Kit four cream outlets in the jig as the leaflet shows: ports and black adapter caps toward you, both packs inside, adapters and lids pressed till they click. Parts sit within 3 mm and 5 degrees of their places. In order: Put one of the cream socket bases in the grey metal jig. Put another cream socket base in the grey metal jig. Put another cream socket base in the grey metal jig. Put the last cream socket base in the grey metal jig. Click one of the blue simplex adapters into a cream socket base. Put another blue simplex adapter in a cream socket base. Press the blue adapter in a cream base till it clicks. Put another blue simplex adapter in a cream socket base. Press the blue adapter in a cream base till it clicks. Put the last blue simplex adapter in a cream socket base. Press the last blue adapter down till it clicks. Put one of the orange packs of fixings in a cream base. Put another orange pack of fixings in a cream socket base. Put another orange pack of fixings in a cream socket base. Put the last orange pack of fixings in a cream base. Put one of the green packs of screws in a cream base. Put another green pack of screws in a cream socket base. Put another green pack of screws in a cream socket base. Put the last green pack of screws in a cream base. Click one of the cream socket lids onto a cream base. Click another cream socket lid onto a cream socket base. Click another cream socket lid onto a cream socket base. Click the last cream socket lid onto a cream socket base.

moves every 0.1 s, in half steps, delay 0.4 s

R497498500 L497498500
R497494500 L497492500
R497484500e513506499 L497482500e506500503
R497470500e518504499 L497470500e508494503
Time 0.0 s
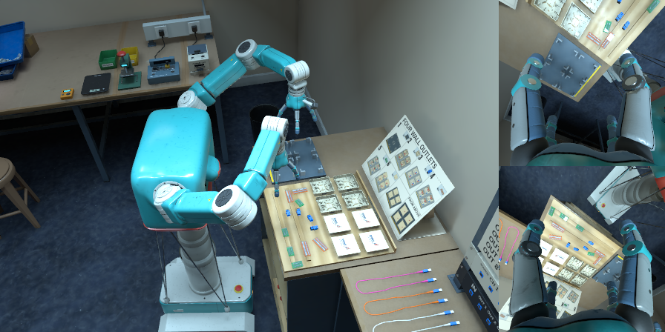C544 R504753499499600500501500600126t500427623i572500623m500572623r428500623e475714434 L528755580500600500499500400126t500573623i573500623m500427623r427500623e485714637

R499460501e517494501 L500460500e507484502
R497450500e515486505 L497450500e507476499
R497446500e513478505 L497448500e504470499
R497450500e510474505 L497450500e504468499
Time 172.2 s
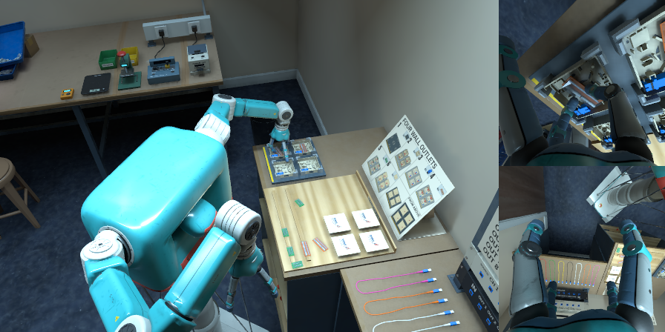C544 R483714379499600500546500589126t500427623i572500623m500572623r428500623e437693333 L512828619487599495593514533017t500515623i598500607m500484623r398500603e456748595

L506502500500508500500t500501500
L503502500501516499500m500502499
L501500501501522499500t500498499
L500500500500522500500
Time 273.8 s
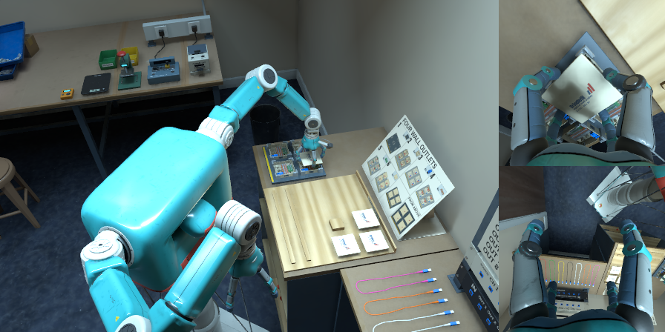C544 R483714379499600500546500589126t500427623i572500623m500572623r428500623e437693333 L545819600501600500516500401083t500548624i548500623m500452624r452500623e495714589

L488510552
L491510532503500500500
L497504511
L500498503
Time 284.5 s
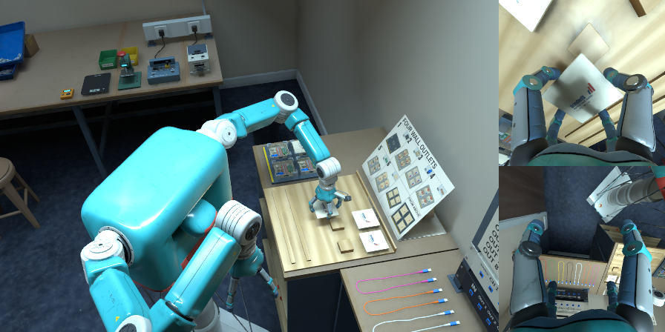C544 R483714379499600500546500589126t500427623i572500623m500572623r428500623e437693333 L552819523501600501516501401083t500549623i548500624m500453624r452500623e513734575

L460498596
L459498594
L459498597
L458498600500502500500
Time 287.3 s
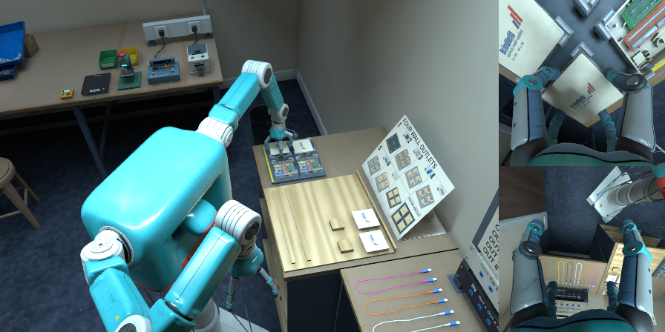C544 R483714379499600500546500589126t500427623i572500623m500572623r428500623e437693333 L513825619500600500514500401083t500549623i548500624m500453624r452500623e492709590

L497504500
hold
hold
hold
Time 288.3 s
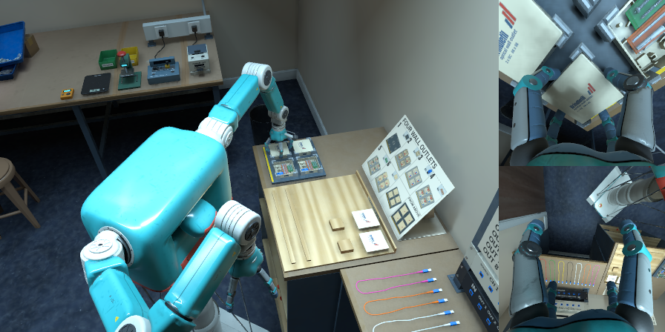C544 R483714379499600500546500589126t500427623i572500623m500572623r428500623e437693333 L513827619501600500514500401082t500549623i548500624m500453624r452500623e491711590

L497474503
L480482513m500498500
L463492525
L465500527
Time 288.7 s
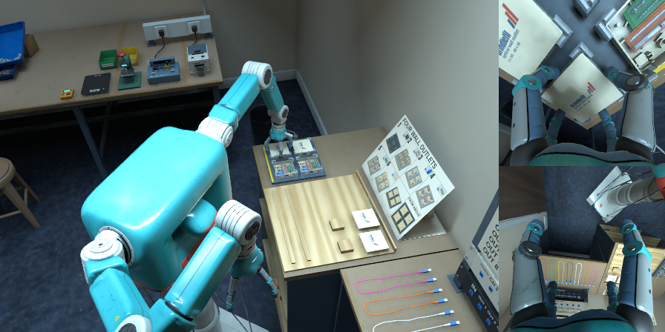C544 R483714379499600500546500589126t500427623i572500623m500572623r428500623e437693333 L513825619501600500514500401087t500551623i550500624m500451624r450500624e492709590

L475506520
L487510509
L496514501
L499516499
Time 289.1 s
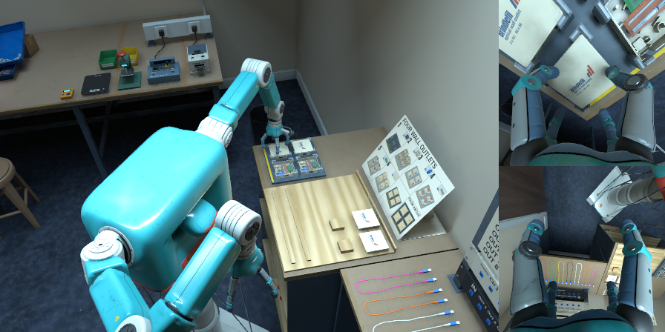C544 R483714379499600500546500589126t500427623i572500623m500572623r428500623e437693333 L507823623501600500514500401088t500551623i550500624m500449624r450500624e490707590

L499518499i501500500
L499520499
hold
Li502500501
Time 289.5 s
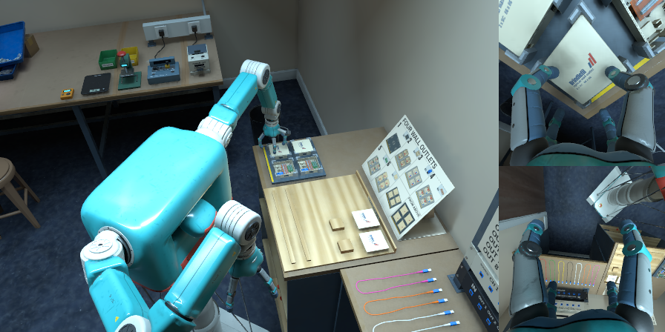C544 R483714379499600500546500589126t500427623i572500623m500572623r428500623e437693333 L506824624501600500514500401089t500551623i550500623m500449624r450500624e490709591

hold
hold
L499500499t500499500
L500482494i503500502
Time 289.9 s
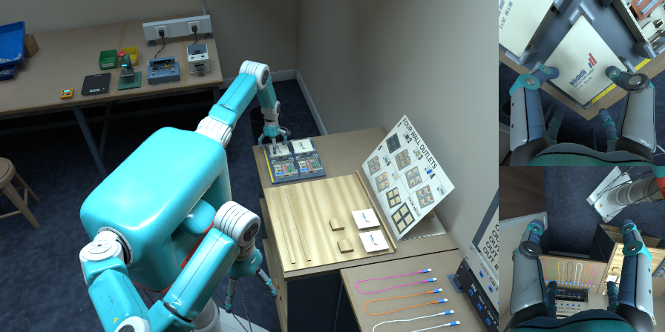C544 R483714379499600500546500589126t500427623i572500623m500572623r428500623e437693333 L506825624502600500513499401089t500552623i550500622m500449624r450500624e489710591

L512468478
L528466453i500500501
L544478430i498500499
L555490418
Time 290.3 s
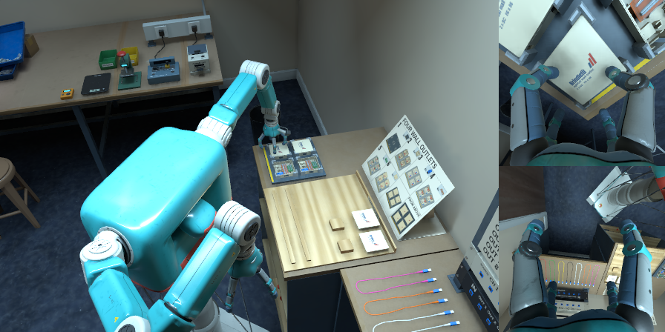C544 R483714379499600500546500589126t500427623i572500623m500572623r428500623e437693333 L506824624502600499514499401089t500551623i551500623m500449624r450500624e490710591

L558496412
L558498409
L558498409
L558498409
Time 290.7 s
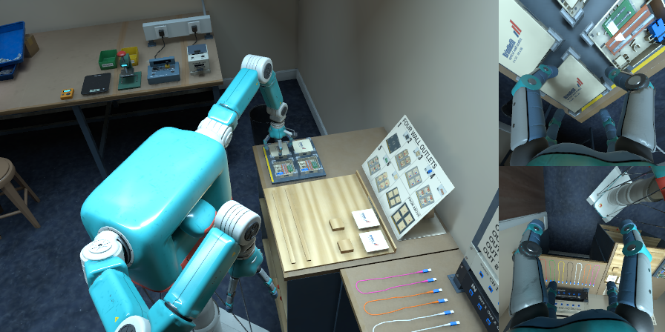C544 R483714379499600500546500589126t500427623i572500623m500572623r428500623e437693333 L515819610501600500514500401088t500551623i551500623m500449624r450500624e493701588

L559498411
L558498412
L559498411499498499500
L559498411
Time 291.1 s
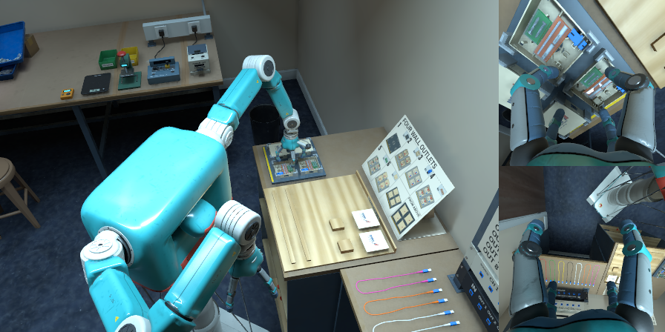C544 R483714379499600500546500589126t500427623i572500623m500572623r428500623e437693333 L528819590500600500514500401088t500551623i551500623m500449624r450500624e494702587

L560498408
L558498409e535556485
L557498411
L559498411
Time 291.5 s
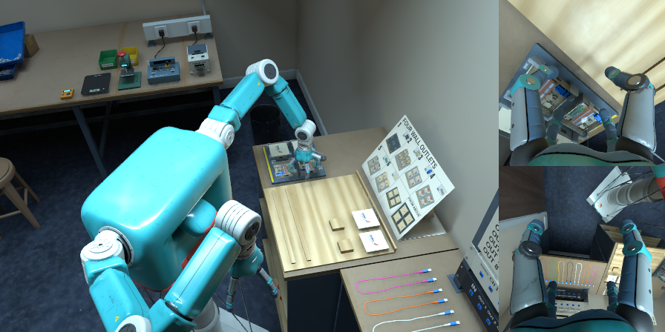C544 R483714379499600500546500589126t500427623i572500623m500572623r428500623e437693333 L541819570501600500515500401088t500551623i551500623m500449624r450500624e498710587

L558500412
L558498409
L558498409
L557498411
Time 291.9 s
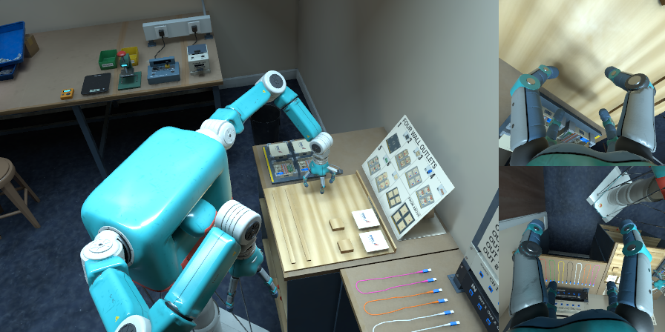C544 R483714379499600500546500589126t500427623i572500623m500572623r428500623e437693333 L554819550501600500515500401088t500551623i551500623m500449624r450500624e505722583

L557498411
L558498412
L558496409501500499500
L558496409
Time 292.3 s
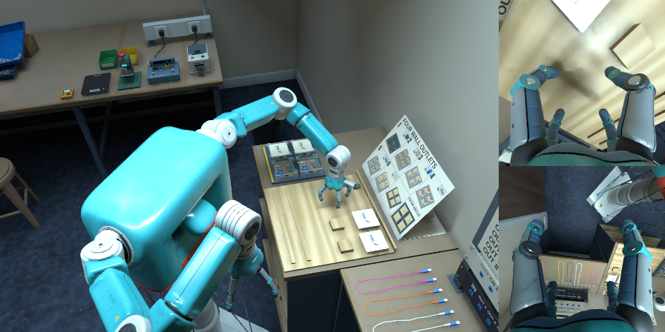C544 R483714379499600500546500589126t500427623i572500623m500572623r428500623e437693333 L567819530500600499515499401088t500551623i551500623m500449624r450500624e516735571

L558498409
L555498412
L552498420
L544500433
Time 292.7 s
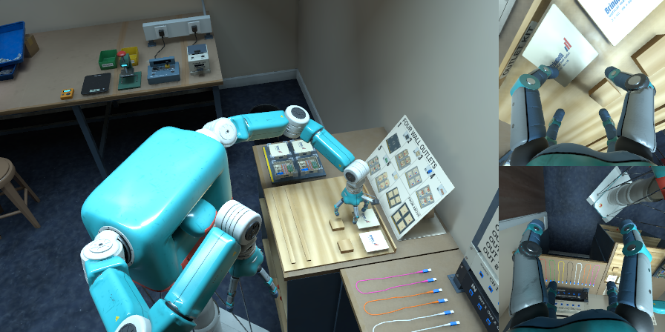C544 R483714379499600500546500589126t500427623i572500623m500572623r428500623e437693333 L580819510500600500516500401088t500551623i551500623m500449624r450500624e526743553

L532504449
L523506463
L512502481
hold
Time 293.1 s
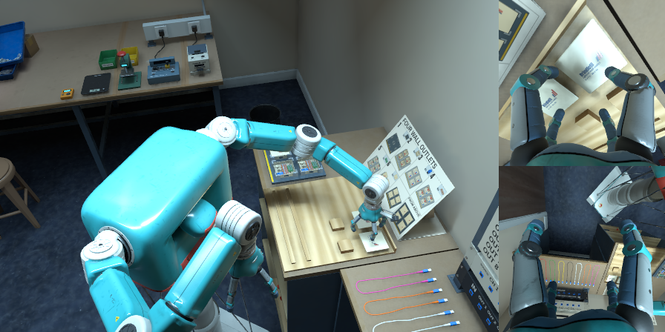C544 R483714379499600500546500589126t500427623i572500623m500572623r428500623e437693333 L591820492500600500516500401088t500551623i551500623m500449624r450500624e533746530

hold
hold
L497522503501498501500
L498542504
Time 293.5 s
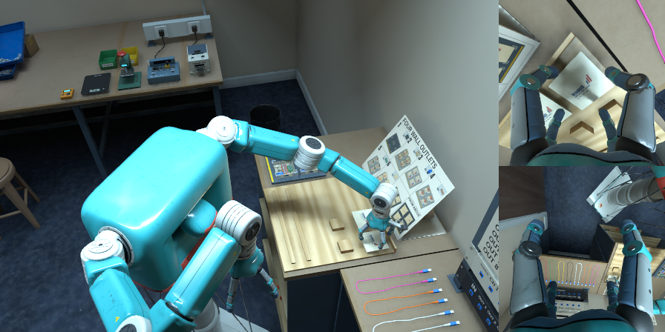C544 R483714379499600500546500589126t500427623i572500623m500572623r428500623e437693333 L595821487500600500516500401088t500551623i551500623m500449624r450500624e533746520

L499536501
L499520501501500499500
L497508503
hold
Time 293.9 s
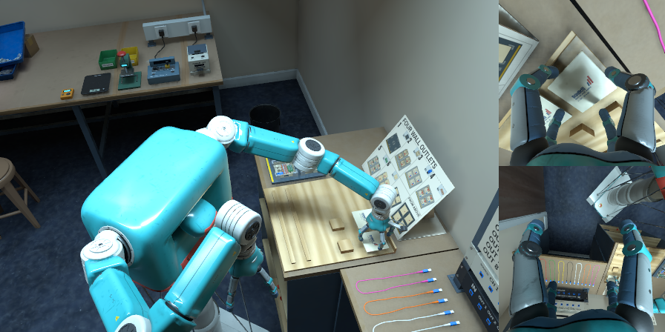C544 R483714379499600500546500589126t500427623i572500623m500572623r428500623e437693333 L595826488500600500516500401088t500551623i551500623m500449624r450500624e532749516

hold
hold
Lt500499500i497500500m500501499r501500499
Lt500495500i491500500m500507499r507500499
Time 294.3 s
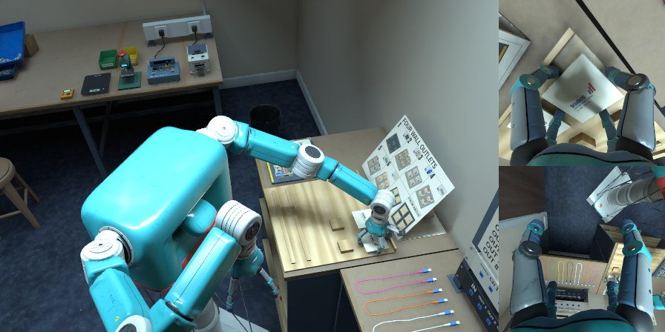C544 R483714379499600500546500589126t500427623i572500623m500572623r428500623e437693333 L595829488500600501516501401088t500551623i551500623m500449624r450500624e532750514

Lt500491500i486500500m500513499r513500499
Lt500490499i485500499m500514499r515500499
Lm500512499r514500499
Lt500493500i488500499m500510500r511500500
Lt500496500i492500500m500506500r508500500
Lt500497500i494500500m500504500r505500500
Lt500498500i496500500m500502500r503500500
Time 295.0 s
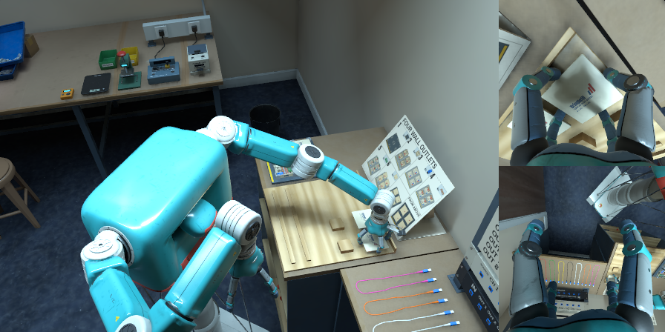C544 R483714379499600500546500589126t500427623i572500623m500572623r428500623e437693333 L595829488500600501516501401082t500548623i547500623m500453623r452500623e532750514

L499486501t500499500i498500500m500501500r502500500
L499468501m500501500r501500500
L492458515i497500500r503500500
L481456542t500497500i494500500m500504500r506500500
L467466568t500496500i493500500m500506500r508500500
L456480589
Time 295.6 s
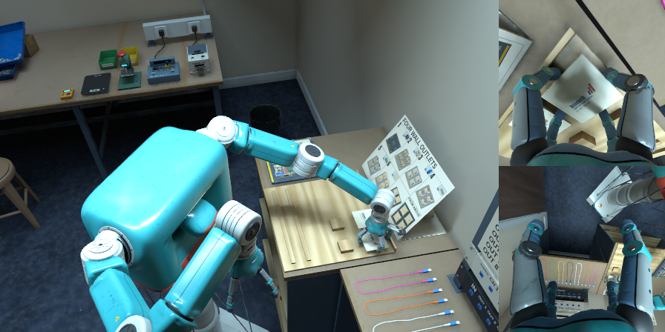C544 R483714379499600500546500589126t500427623i572500623m500572623r428500623e437693333 L595827488500600501517501401084t500549623i548500623m500452623r451500623e532750515

L452490595r507500500
L451494598i494500500m500504500r505500500
L451496598t500497500i495500500
L453498600499500501500m500503500r504500500
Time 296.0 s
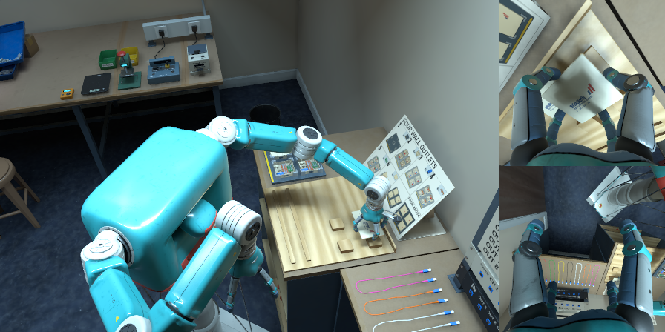C544 R483714379499600500546500589126t500427623i572500623m500572623r428500623e437693333 L590820498501600501516501401083t500548623i548500623m500452623r452500623e532746533

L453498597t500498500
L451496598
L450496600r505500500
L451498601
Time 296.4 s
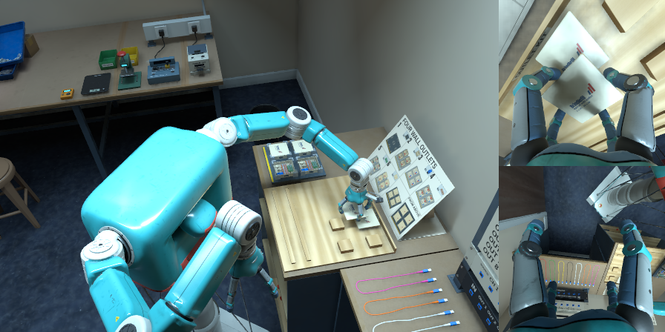C544 R483714379499600500546500589126t500427623i572500623m500572623r428500623e437693333 L578819523501600501516501401083t500548623i548500623m500452623r452500623e522740561

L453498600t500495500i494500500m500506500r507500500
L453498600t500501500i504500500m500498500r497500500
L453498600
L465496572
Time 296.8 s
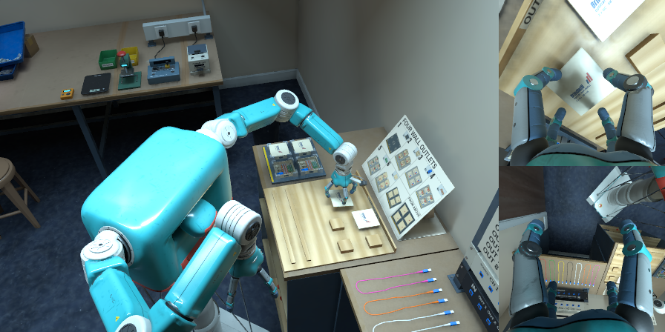C544 R483714379499600500546500589126t500427623i572500623m500572623r428500623e437693333 L569819542501600501516501401080t500547623i545500623m500454623r454500623e515733573

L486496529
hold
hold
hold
